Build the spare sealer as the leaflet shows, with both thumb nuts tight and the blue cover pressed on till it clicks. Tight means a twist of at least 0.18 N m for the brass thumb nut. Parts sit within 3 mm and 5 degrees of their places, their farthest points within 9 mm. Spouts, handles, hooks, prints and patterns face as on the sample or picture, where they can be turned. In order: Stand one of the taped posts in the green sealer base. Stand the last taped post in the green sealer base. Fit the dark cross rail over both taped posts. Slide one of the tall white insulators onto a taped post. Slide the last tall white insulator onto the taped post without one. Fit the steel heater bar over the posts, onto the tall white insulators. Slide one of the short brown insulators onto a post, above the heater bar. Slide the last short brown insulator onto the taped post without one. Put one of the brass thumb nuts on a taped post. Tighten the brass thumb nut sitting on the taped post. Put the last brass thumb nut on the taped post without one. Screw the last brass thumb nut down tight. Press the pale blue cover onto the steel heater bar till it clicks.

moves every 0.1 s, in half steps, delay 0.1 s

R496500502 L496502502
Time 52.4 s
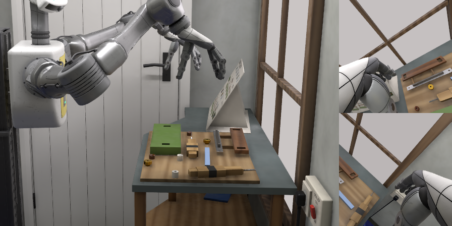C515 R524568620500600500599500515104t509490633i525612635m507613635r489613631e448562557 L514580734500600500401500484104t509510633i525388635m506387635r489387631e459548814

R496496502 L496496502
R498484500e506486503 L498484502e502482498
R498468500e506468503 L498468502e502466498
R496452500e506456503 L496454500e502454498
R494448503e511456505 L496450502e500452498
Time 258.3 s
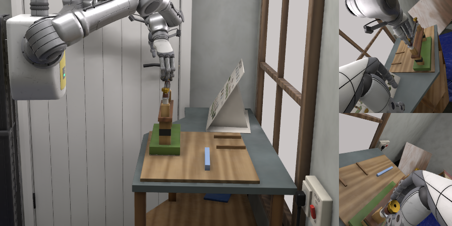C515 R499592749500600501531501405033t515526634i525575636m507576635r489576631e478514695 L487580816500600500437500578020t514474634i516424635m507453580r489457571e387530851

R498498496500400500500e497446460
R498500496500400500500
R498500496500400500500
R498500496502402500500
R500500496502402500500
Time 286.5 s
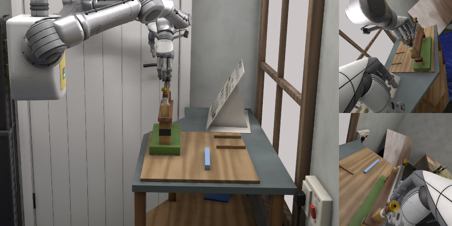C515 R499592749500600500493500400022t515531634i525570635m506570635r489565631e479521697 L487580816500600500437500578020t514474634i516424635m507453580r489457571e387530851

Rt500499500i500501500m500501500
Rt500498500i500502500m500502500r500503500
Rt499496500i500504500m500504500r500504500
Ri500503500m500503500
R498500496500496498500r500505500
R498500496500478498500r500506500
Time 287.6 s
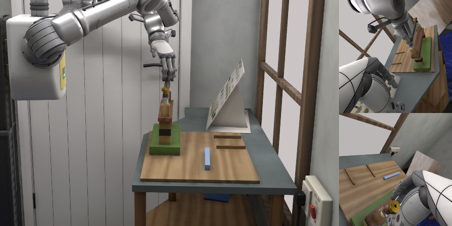C515 R500593749500600500540500408032t515527634i525575635m507575635r489576632e478512694 L487580816500600500437500578020t514474634i516424635m507453580r489457571e387530851

R497500494500400500500
R498500496500400500500
R498500496500400500500
R498498496502400500500
R498500496502400500500e527490412
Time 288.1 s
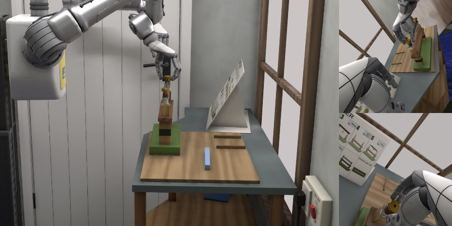C515 R499592749500600500599500485032t515527634i525576635m507575635r489576632e480501679 L487580816500600500437500578020t514474634i516424635m507453580r489457571e387530851

R498500496500398500500
R500500496500400500500
R500500496500404502500t500501500i500498500m500498500r500497500
R501502496502422502500t501505500i500495500m500495500r500495500
R501502496502446502500t501508500i500491500r500494500e522530447
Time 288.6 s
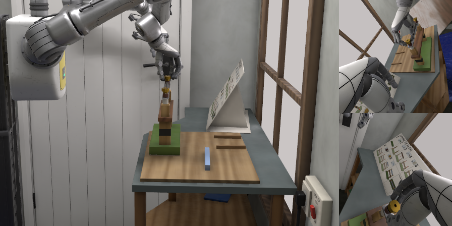C515 R499592749501600499573500568031t515527634i525575635m506574635r489575632e488503656 L487580816500600500437500578020t514474634i516424635m507453580r489457571e387530851

R500502498502472502500t501504500i500495500m500495500r500494500
Rt500503500i499500500m500501500r500494500
Rt500503499i499498499m500499500
R500502496t501510497i499494498m500498499
Rt501516495i499489497m500495498
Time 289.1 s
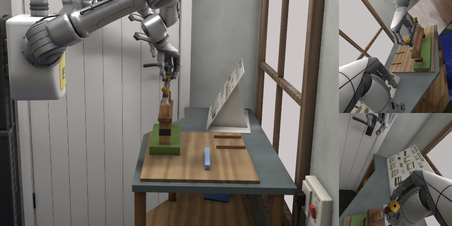C515 R499592749501600500560500580023t515531634i525571635m506571635r489566632e491507649 L487580816500600500437500578020t514474634i516424635m507453580r489457571e387530851

R500502496500510500500t501515495
R498500498500528502500t501515496i499489497m500494498r500499500
R496500499500554502500t501514496
R496502499500580500500t501514496
R498502500500598498500t501515496m500495499
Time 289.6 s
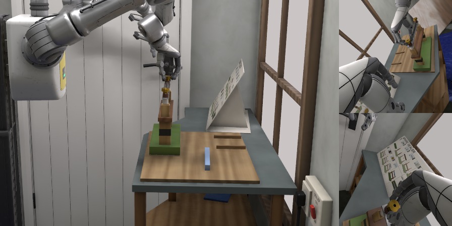C515 R499592749499600501579501561021t516533634i525570635m507570635r489565632e489504653 L487580816500600500437500578020t514474634i516424635m507453580r489457571e387530851

R498500500498604498500t501515496e461478606
R498502498498606500500t501515496
R498502498498606500500t501515495
R498502498498606498500t501515495
R498502498498604498500t501515495
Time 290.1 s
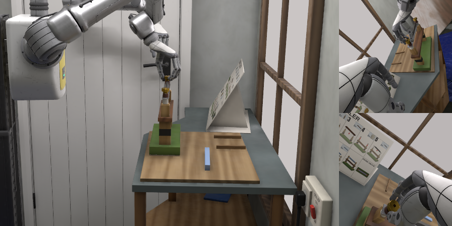C515 R499592749499600501596501473021t516532634i525569635m507570635r489565632e481500677 L487580816500600500437500578020t514474634i516424635m507453580r489457571e387530851

R498502498500604500500t501515495
R498502498500604500500t501515495
R498502498498604500500t501515495
R498502498498604500500t501516495
R498502498500594500500t501515496e500556534
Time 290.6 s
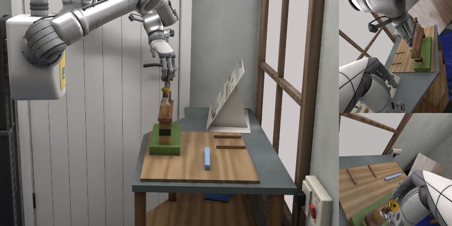C515 R499592749500600500544500410021t516532633i525569635m507569635r489565632e478512693 L487580816500600500437500578020t514474634i516424635m507453580r489457571e387530851

R498502498500574500500t501515496
R498502498500548500500t500508498i499495499m500498499
R498502496502522500500t500501500i500499500m500499500
Rt500499500i500501500m500501500r500501500
hold
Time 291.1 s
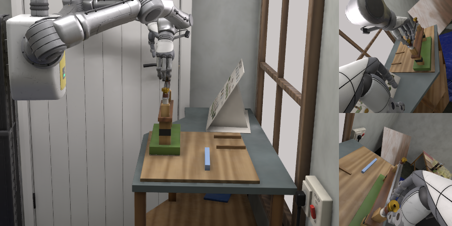C515 R499592750500600500488500401022t515531634i525570636m507570635r489565632e479521698 L487580816500600500437500578020t514474634i516424635m507453580r489457571e387530851

Rt500500499i500501500m500501500r500502500
Rt500499500i500501500m500502500r500502500
Rt499497500i500504500m500504500r500504500
Ri500504500
Rm500503500r500503500
R498500496500486500500r500505500
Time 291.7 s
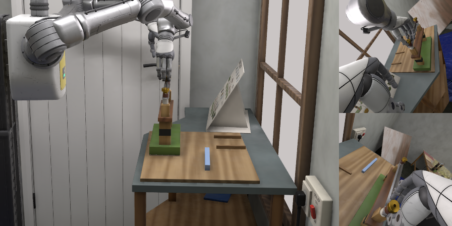C515 R499592750500600500489500401029t515528634i526574635m507574635r489569632e479521697 L487580816500600500437500578020t514474634i516424635m507453580r489457571e387530851

R498500496500466500500t500499500r500506500
R498500496500438500500i499500500
R498500496500416500500
R498500496500402500500
R498500496500398500500
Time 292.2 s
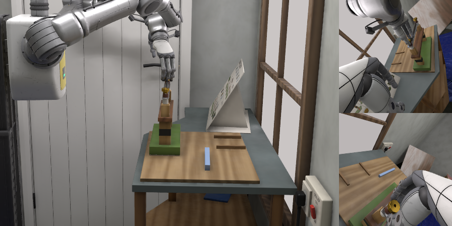C515 R499593749499600500537500407032t515527634i525575635m507575635r489576632e478514695 L487580816500600500437500578020t514474634i516424635m507453580r489457571e387530851

R500498496500400498500t500499501
R500498496500400500500e506452447
R498500496500400500500
R498500496502400500500
R498500496502400500500
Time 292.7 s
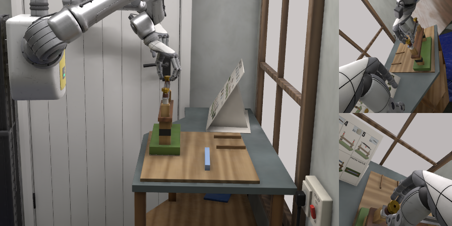C515 R499592749500600499596500473033t514526635i525575635m507575635r489576632e479502682 L487580816500600500437500578020t514474634i516424635m507453580r489457571e387530851

R498500496500400502500
R499502494500400502500e535510405
R500502496502400502500t500502500i500499500m500499500r500499500
R500502496502414502500t501506500i500496500m500495500r500495500
R500500496502434502500t501506500i500495500r500494500
